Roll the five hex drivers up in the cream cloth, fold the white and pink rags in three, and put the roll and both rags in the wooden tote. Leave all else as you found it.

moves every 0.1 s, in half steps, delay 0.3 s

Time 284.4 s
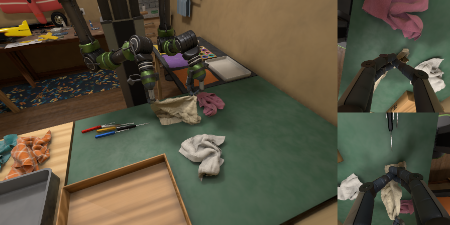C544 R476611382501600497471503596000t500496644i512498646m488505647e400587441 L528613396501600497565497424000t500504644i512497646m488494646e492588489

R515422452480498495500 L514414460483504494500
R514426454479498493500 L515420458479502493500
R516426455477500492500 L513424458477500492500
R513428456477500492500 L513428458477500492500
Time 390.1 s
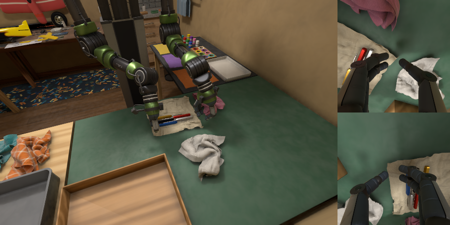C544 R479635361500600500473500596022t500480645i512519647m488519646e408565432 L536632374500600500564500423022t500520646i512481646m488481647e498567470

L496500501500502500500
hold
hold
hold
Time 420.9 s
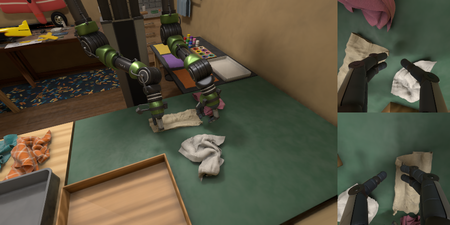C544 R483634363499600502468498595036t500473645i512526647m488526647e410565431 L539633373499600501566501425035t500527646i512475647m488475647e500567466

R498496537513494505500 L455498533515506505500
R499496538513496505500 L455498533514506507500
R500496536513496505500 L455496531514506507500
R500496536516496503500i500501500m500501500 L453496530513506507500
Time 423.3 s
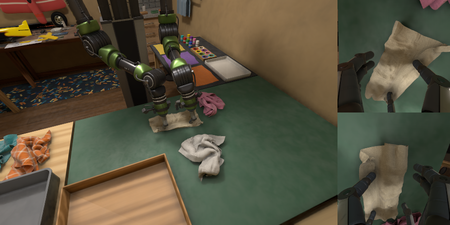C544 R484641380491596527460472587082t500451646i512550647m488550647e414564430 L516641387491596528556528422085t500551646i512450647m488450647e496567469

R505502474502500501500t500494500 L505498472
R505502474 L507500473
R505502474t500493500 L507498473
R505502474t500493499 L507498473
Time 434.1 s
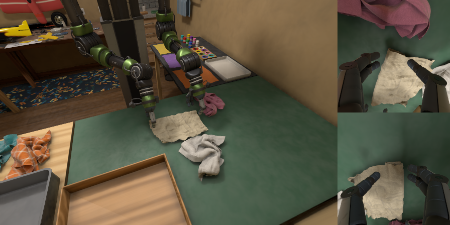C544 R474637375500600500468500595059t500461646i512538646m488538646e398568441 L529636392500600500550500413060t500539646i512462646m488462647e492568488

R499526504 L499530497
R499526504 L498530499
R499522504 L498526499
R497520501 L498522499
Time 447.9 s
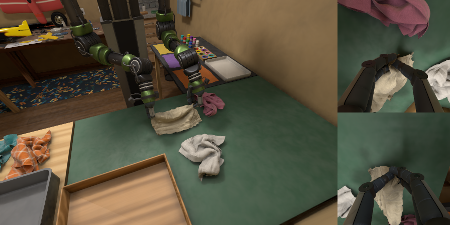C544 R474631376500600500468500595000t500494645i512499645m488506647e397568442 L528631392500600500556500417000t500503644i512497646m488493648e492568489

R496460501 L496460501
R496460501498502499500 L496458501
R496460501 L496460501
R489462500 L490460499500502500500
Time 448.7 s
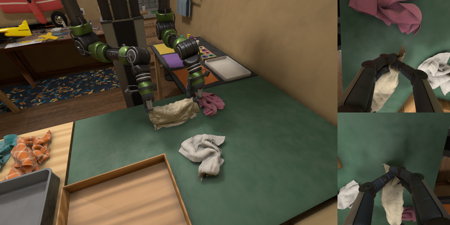C544 R472619376500600499469501595000t500494645i512499645m488506647e396568442 L526619392500600500555500417000t500503644i512497646m488493648e492568490

R456468497500506500500 L456468499500504500500
R455468497500506500500 L454470499
R456470497500506500500 L454470499502504501500
R455476497499506502500 L455474497
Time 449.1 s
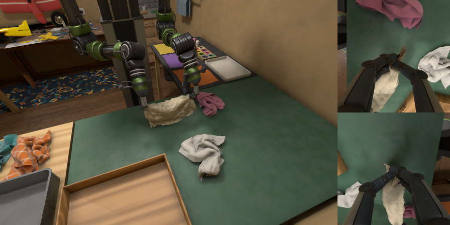C544 R467614375500600500472500596000t500494645i512499645m488506647e394568444 L521614392500600500554500416000t500503644i512497646m488493648e492568490

R453480494499508502500 L453478496500504500500
R449486493500508500500 L449486493
R448492490500508500500 L448494492500504500500
R446496490500508500500 L446496492
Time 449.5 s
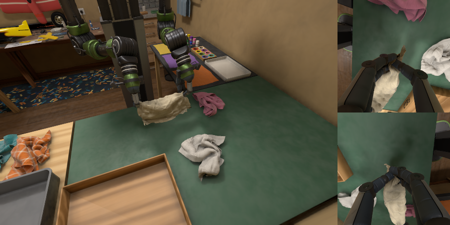C544 R460610374500600499475501597000t500494645i512499645m488506647e390568446 L513610391500600500553500415000t500503644i512497646m488493648e493568491

R446498490500508500500 L446498492
R444498489500510500500 L446498492499502502500
R446498490500510500500 L446498490499504502500
R446498490499510502500 L446498490
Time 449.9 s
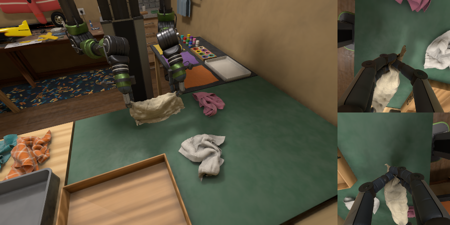C544 R451609373500600500480500598000t500494645i512499645m488506647e387568449 L505609390501600500551500414000t500503644i512497646m488493648e494568490

R446498490499508502500 L446498490500504500500
R446498490499508502500 L446498492
R446498490498508499500 L446498492500504500500
R446498490498508499500 L446498492
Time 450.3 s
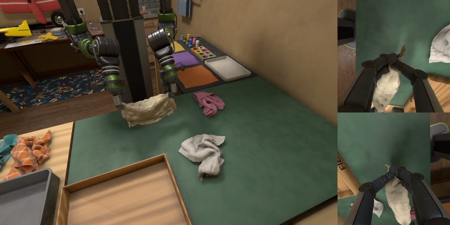C544 R443609371500600500485500599000t500494645i512499645m488506647e385568452 L496609388500600500550500413000t500503644i512497646m488493648e495568488

R446498490500508500500 L446498490
R446498490500510500500 L446498490500504500500
R446498490500510500500 L446498490
R447498488500510500500 L446498492
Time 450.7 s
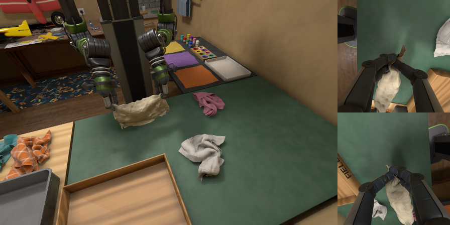C544 R434609369500600499490501599000t500494645i512499645m488506647e383568456 L487609386500600500548500412000t500503644i512497646m488493648e495568485

R446498490499508502500 L446498492499502502500
R446498490499508502500 L446498492499504502500
R446498490499508502500 L446498490
R446498490500508500500 L446498492500504500500
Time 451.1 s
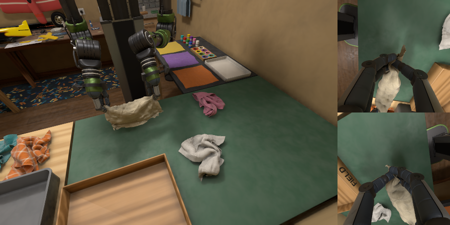C544 R425609366500600500495500600000t500494645i512499645m488506647e383567459 L479609384501600501547500412000t500503644i512497646m488493648e494568481

R448498490498510499500 L448498492
R446498490498510499500 L448498492500504500500
R446496490500510500500 L448498490
R446496490500508500500 L446498492
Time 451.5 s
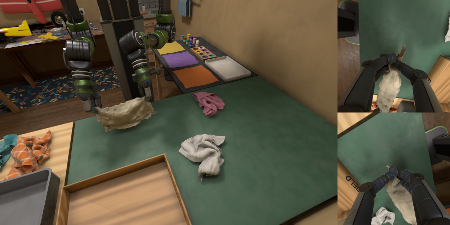C544 R416609364500600500500500600000t500494645i512499645m488506647e384567461 L470609382500600501545500411000t500503644i512497646m488493648e492568478

R448498490499508502500 L446498490499502502500
R449498489499508502500 L446498492499504502500
R448498490499508502500 L448498490
R455498490500508500500 L456498493500504500500
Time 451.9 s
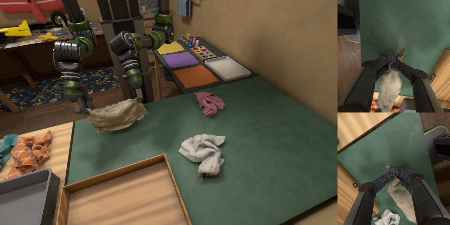C544 R407608362500600500505500600000t500494645i512499645m488506647e385567462 L461609380501600500544500410000t500503644i512497646m488493648e490568473

R464498494 L466498494
L480498497
L491498501
R497496501
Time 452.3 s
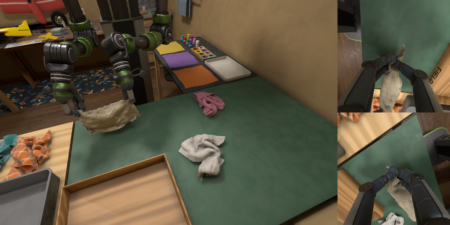C544 R399609360500600500509500600000t500494645i512499645m488506647e387567462 L453609379500600500542500409000t500503644i512497646m488493648e487567469

hold
hold
hold
hold
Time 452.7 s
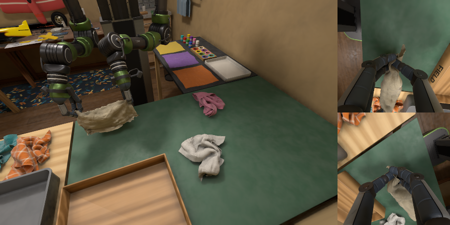C544 R397609360500600500510500599000t500494645i512499645m488506647e388567462 L451609378500600501542500409000t500503644i512497647m488493648e486567468

hold
R503498503
hold
hold
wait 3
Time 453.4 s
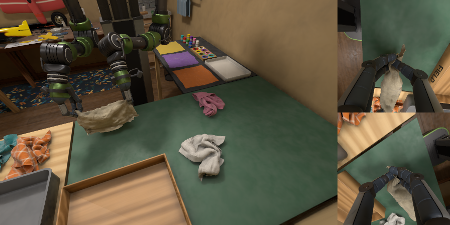C544 R398608360500600500510500599000t500494645i512499645m488506647e387567462 L451609378500600501542500409000t500503644i512497647m488493648e486567468

hold
hold
hold
hold
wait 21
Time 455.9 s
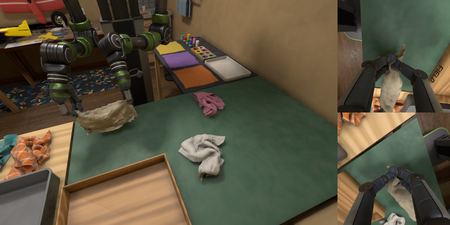C544 R398608360500600500510500599000t500494645i512499645m488506647e387567462 L451609378500600501542500409000t500503644i512497647m488493648e486567468

hold
hold
hold
hold
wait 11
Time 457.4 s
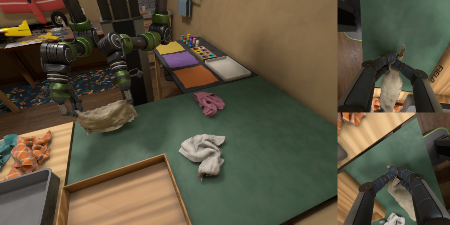C544 R398608360500600500510500599000t500494645i512499645m488506647e387567462 L451609378500600501542500409000t500503644i512497647m488493648e486567468

hold
hold
hold
hold
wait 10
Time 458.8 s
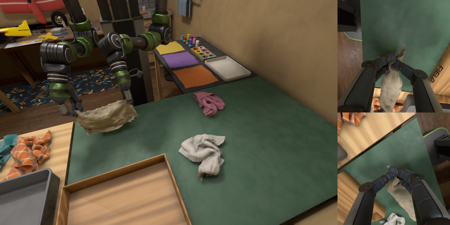C544 R398608360500600500510500599000t500494645i512499645m488506647e387567462 L451609378500600501542500409000t500503644i512497647m488493648e486567468

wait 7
R500502500 L502504501
R501510496 L503510497
R503518492 L505520493
R506524489 L505524491
R507526487 L507528487
R507526486 L507526486
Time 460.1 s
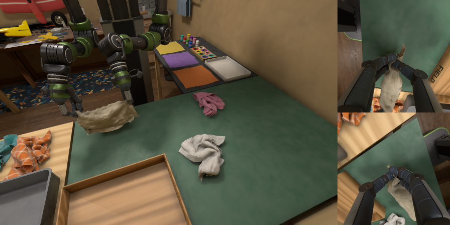C544 R398609360500600500510500599000t500494645i512499645m488506647e388567462 L451609378500600501542500409000t500503644i512497647m488493648e486567468

R508522482 L508522482
R509520480 L509520480
R510518478 L510518478
R508516477 L510518478
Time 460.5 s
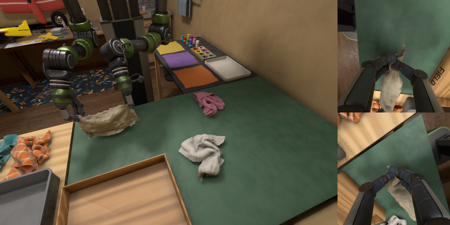C544 R398613357500600500510500599000t500494645i512499645m488506647e388567460 L452614376500600501542501409000t500503644i512497647m488493648e486567467

R509516475 L509516475
R509516475 L509516475
R510516476 L510516476
R510516476 L510518478
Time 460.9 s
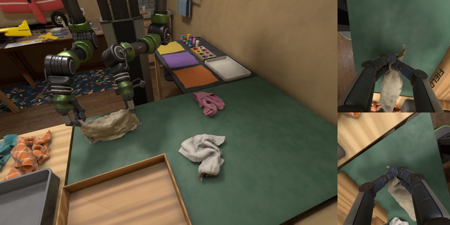C544 R400617354500600500510500599000t500494645i512499645m488506647e388568456 L453617372500600501542501409000t500503644i512497647m488493648e485566465

R510516476 L510516478
R510516478 L510516478
R510516478 L510516478
R509516475 L510516476
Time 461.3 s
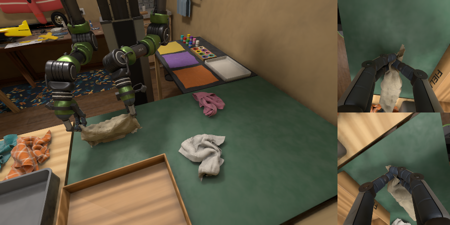C544 R401620349500600500510500599000t500494645i512499645m488506647e389568452 L455621368500600501542501409000t500503644i512497647m488493648e484565461

R508516477 L509516475
R509516475 L508516477
R510516476 L510518478
R510516478 L510516478
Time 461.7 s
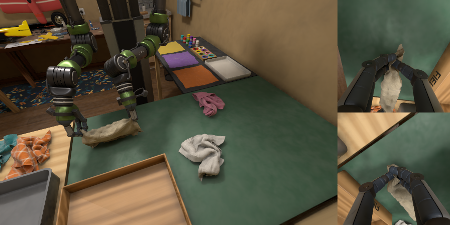C544 R403623345500600500510500599000t500494645i512499645m488506647e389568448 L456624364500600501542501409000t500503644i512497647m488493648e483564458

R510516478 L510516478
R509516480 L510516478
R509518480 L509518480
R507518479 L509518480
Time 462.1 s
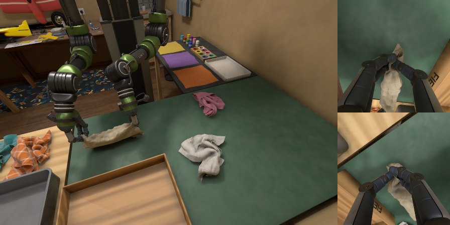C544 R404626341500600500510500599000t500494645i512499645m488506647e390568443 L457627359500600501542501409000t500503644i512497647m488493648e483563455

R507518481 L508518482
R507518481 L508518482
R509516480 L507518479
R508518482 L507518481
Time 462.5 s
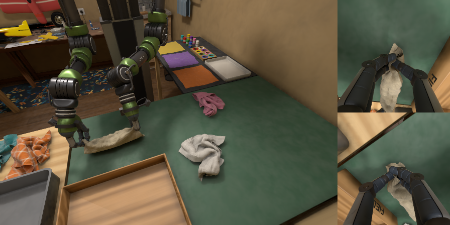C544 R406630337500600500510500599000t500494645i512499645m488506647e391568439 L459630356500600501542501409000t500503644i512497647m488493648e482562451

R509518480 L508518482
R508518482 L508518482
R507514486 L508516484
R507510487 L507512487
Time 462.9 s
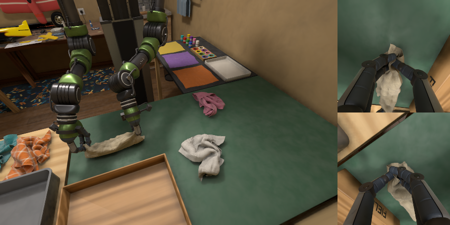C544 R407633333500600500510500599000t500494645i512499645m488506647e392568435 L460633352500600501542501409000t500503644i512497647m488493648e481561448

hold
hold
hold
hold
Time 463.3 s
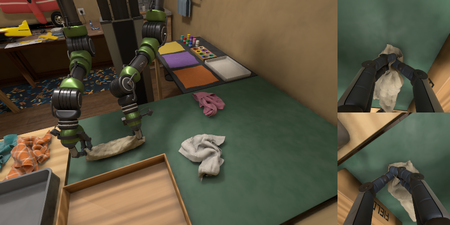C544 R408636330500600500510500599000t500494645i512499645m488506647e393567432 L461636349500600501542501409000t500503644i512497647m488493648e481559444

hold
hold
hold
hold
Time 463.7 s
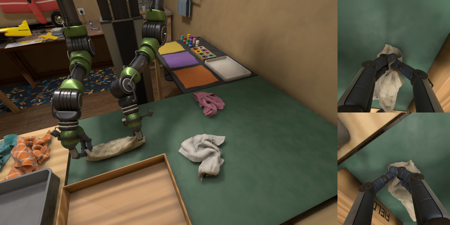C544 R408636330500600500510500599000t500494645i512499645m488506647e393567431 L461637348500600501542500409000t500503644i512497647m488493648e481559444

hold
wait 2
R500500500 L500502500
R500504500 L501504498
R501508498 L501508496
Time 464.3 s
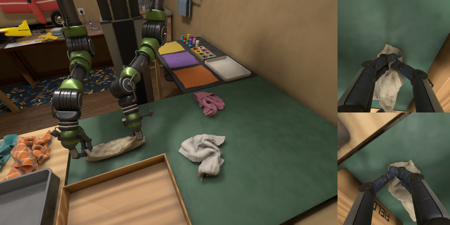C544 R408636330500600500510500599000t500494645i512499645m488506647e393567431 L461637348500600501542500409000t500503644i512497647m488493648e481559444

R503510497 L504510495
R504512495 L505514493
R504514495 L505514493
R503514497 L504514495
